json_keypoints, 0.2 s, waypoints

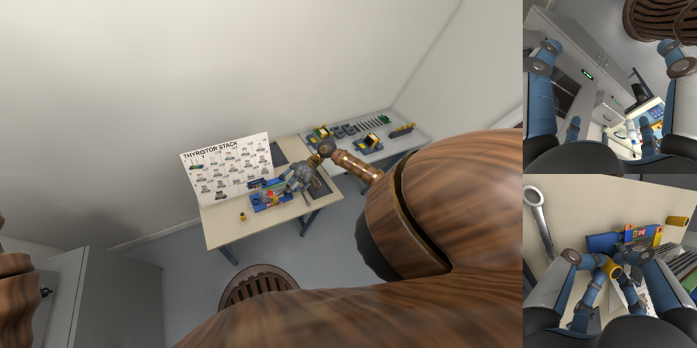R 483 -332 57, 1 55 -83, 72 58 39, 24, tips 0 -22 177, 22 -1 177, 1 22 178, -22 2 178. L 128 525 514, 0 0 -100, 0 -100 0, 195, tips 0 110 179, 110 0 179, 0 -110 179, -110 0 179. Base. Head -22 55. Camera 102 -28 850, 53 -22 -82, -38 -93 0
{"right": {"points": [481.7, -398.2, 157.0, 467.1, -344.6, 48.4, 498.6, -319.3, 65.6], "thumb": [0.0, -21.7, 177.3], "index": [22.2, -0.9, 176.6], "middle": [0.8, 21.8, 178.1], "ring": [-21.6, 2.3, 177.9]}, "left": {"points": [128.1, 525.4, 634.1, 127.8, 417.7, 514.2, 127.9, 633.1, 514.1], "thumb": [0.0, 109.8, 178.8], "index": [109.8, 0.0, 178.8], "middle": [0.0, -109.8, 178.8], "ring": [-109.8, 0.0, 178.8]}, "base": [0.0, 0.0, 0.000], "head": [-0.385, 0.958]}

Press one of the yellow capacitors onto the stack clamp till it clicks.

{"right": {"points": [482.1, -398.9, 156.7, 469.1, -343.3, 49.4, 497.0, -320.9, 64.6], "thumb": [0.0, -22.7, 177.3], "index": [23.2, -0.9, 176.6], "middle": [0.8, 22.8, 178.1], "ring": [-22.6, 2.3, 177.9]}, "left": {"points": [127.9, 525.4, 634.1, 127.7, 417.5, 514.3, 127.8, 632.9, 514.0]}, "head": [-0.383, 0.959]}
